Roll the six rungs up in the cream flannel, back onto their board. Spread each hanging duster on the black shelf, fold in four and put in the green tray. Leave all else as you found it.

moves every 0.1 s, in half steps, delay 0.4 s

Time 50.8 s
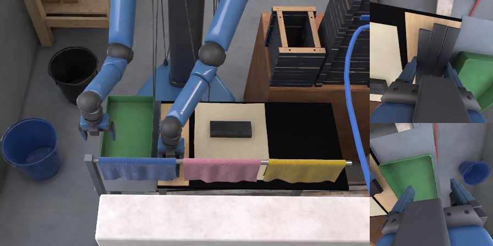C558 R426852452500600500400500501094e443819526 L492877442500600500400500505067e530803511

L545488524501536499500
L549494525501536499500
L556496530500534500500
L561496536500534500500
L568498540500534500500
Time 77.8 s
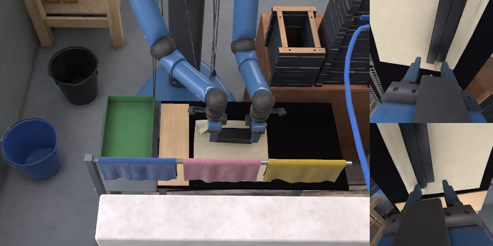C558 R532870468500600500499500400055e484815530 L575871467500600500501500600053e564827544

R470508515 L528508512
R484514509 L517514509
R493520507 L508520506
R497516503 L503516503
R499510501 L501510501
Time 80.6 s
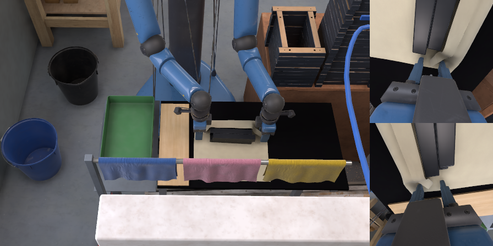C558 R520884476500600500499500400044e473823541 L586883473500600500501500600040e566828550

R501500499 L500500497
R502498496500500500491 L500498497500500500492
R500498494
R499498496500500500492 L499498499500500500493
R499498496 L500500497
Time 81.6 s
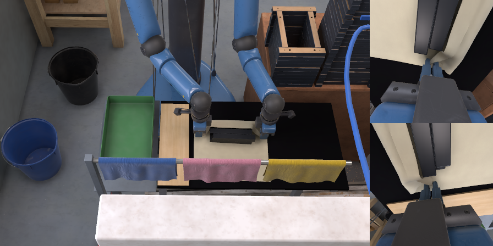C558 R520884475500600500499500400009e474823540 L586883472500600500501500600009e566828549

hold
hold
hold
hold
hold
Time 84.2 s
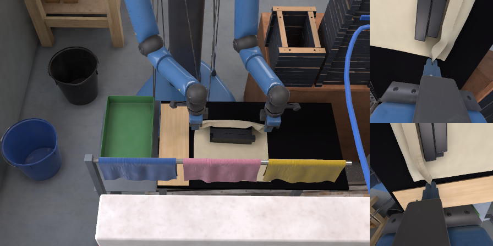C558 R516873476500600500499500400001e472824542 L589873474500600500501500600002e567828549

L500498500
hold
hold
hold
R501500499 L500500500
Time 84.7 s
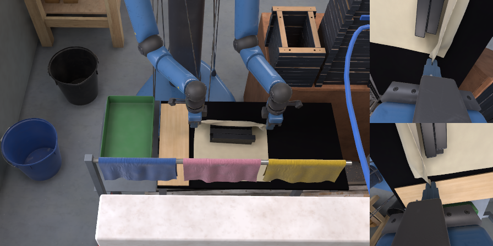C558 R514870477500600500499500400001e471824542 L590870475500600500501500600002e567828549

R500500497 L500502497
R499502493 L500502494
R499502490 L500502492
R499502490 L500502489
R499504490 L500504489
R497504489 L500504489
R497504489 L502504487
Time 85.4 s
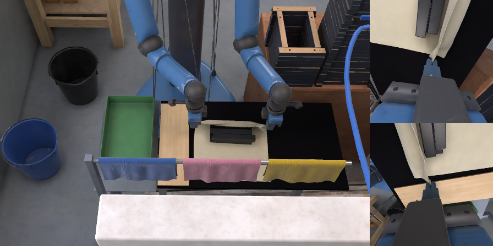C558 R514870476500600500499500400001e471824542 L590870474500600500501500600002e567828549

R499504490 L502502490
R499502490 L500502492
R499500493 L500502494
R500500497 L502502496
L500500497
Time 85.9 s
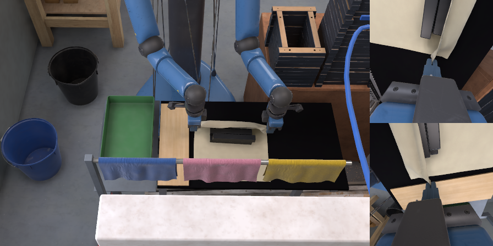C558 R514871473500600500499500400001e472823540 L590871471500600500501500600002e568827546

R500500500
hold
hold
R501502499 L499500499
R502504496 L499502496
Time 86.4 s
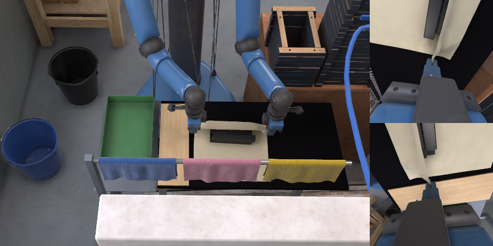C558 R514872471500600500499500400001e472823539 L590872469500600500501500600002e568827544

R500506494 L499506493
R502506493 L499508493
R503506492 L497508491
R503508492 L497508491
R502506493 L497506494
R500504494 L499504496
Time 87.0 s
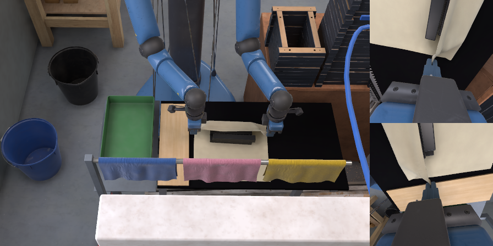C558 R514873470500600500499500400001e473822538 L590873468500600500501500600002e568827544

hold
hold
hold
hold
hold
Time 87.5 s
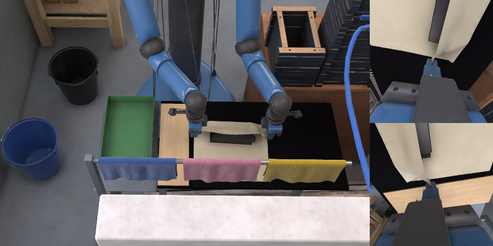C558 R515875468500600500499500400001e473822536 L590875466500600500501500600002e568826542

R500500500500500500510 L500500497500500500510
R500500497500500500519 L499500496500500500518
R499500493 L500500494
R499500490500500500529 L502500490500500500528
R499500487 L500500489
R499498487 L500500489
R498494486 L500494486
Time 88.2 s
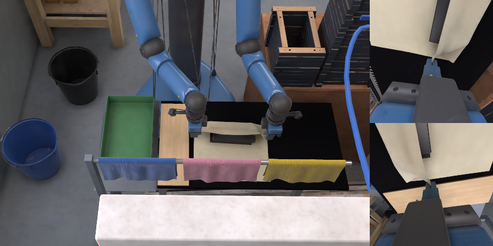C558 R515875468500600500499500400001e473821536 L590875466500600500501500600002e568826542

R496488484 L500486483
R496482482 L501480480
R496478479 L501478480
R496478482 L500480483
R497484489 L500486489
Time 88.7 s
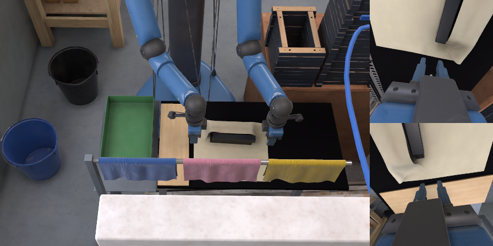C558 R514874464500600500499500400030e474820533 L590874462500600500501500600030e569825539

L500492494
R499496499 L500496497
hold
hold
L487500498
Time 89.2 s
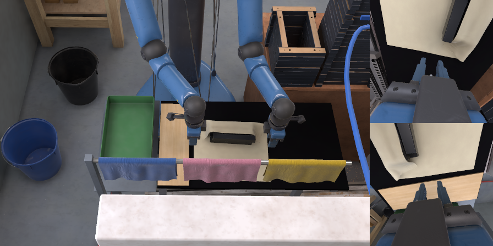C558 R513869460500600500499500400030e475818529 L590869458500600500501500600030e570823534

L475500494503500500500
L458502490504500499500
L444502487504498499500
R500500500 L435502487506498500500
L434504488507498502500
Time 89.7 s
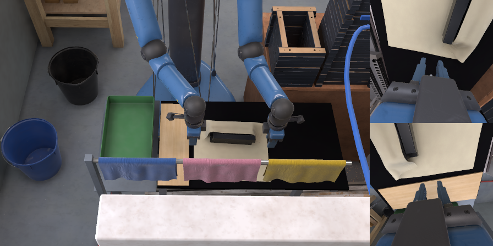C558 R513869460500600500499500400030e475818529 L588869457500600501501499600030e570823534

L438506493507498502500
L442506497506500500500
L443510501507500499500
L445514503508500500500
L449518501507500502500
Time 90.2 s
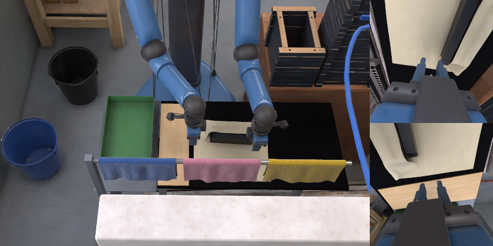C558 R513869460500600500499500400030e475818529 L572870454500600506499494600030e565821530

L458522502506500500500
L472524502
L484522501
L493524501
L497528503
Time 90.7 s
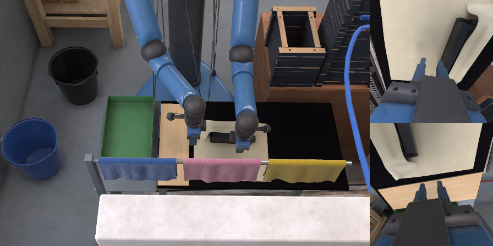C558 R513869460500600500499500400030e475818529 L557874454500599513499487599030e560820526

L499524501
L499516501
L500508506
L500502508
L501498510
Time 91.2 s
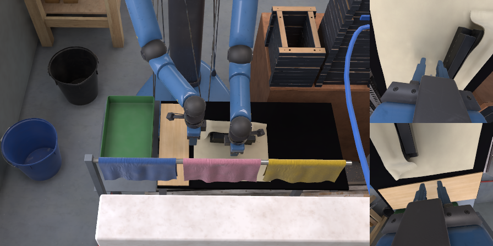C558 R513869460500600500499500400030e475818529 L554881454501599514499486599030e558820526

L501498513
L500500514
L500500514
L500500517
L500500517
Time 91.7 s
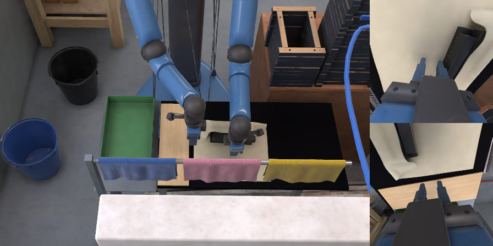C558 R513869460500600500499500400030e475818529 L554883456501599514499486599030e558820527

L500500514
L501500513
L501500510
L500500506
hold
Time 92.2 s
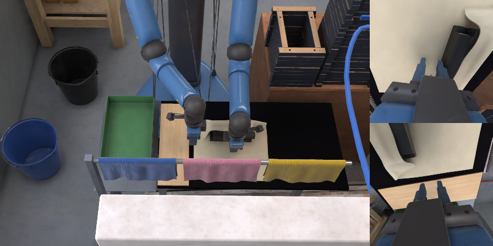C558 R513869460500600500499500400030e475818529 L554883460501599514499486599029e559822532

hold
L500492503501500501503
L499482501501500501506
L500472500500500500500
L501466499500500500505
L500464500
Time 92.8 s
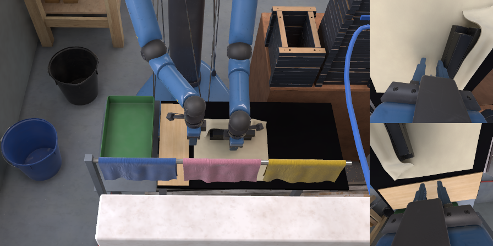C558 R513869460500600500499500400030e475818529 L554883462501599514499486599030e559823534

L499466499500500500504
L499474501
L500482508500500500504
L501488524
L499492537500500500504
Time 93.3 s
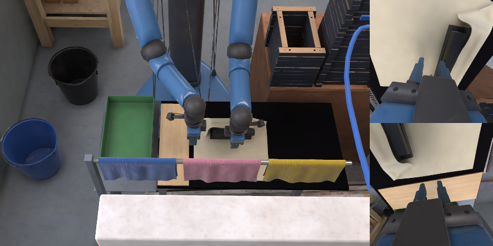C558 R513869460500600500499500400030e475818529 L554876462500599514499486599038e559823533

L499494545
L497494544
L499498531
L500504517
L500510508
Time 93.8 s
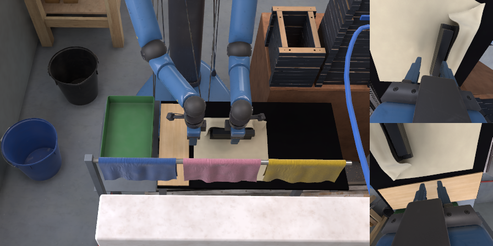C558 R513869460500600500499500400030e475818529 L554871467500599514499486599050e559825537

L500516503500500500503
L501518501
L500516503
L499510501
L500506500
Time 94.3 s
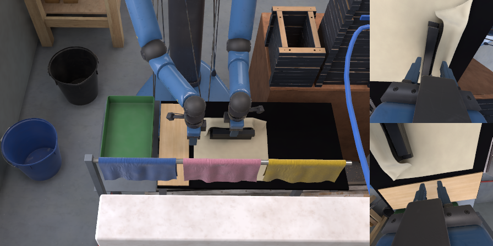C558 R513869460500600500499500400030e475818529 L554871474500599514499486599050e559827544

hold
hold
L500504500500500500497
hold
hold
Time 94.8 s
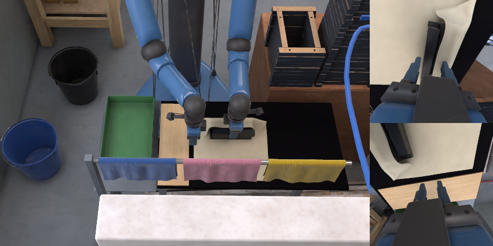C558 R513869460500600500499500400030e475818529 L554875474500599514499486599054e559827545

hold
L500502497499500499492
L500502494
L500504494499500501496
L500502494
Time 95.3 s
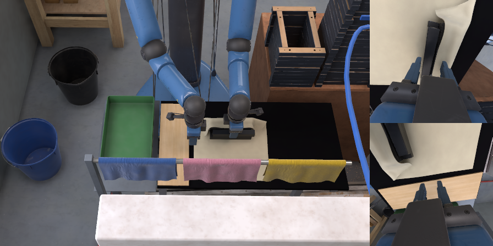C558 R513869460500600500499500400030e475818529 L554875474500599515499485599051e559827545

L502504493500500500495
L502504493
hold
L500504497
hold
